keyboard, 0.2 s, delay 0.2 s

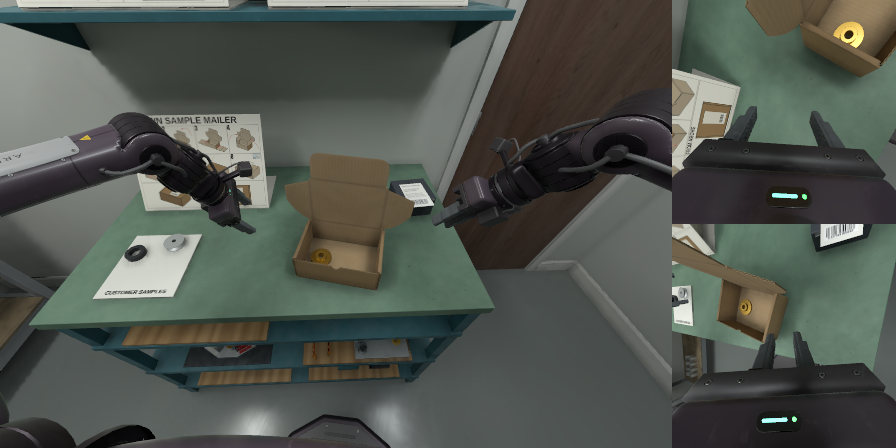R 228 365 361, -44 85 29, 90 40 19, 25. L -227 436 450, 24 90 37, 29 30 -91, 77. Base. Head 6 46. Camera 577, 0 72 69, 100 0 0

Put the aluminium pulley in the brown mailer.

L> a58 f19 w12 k6 j1
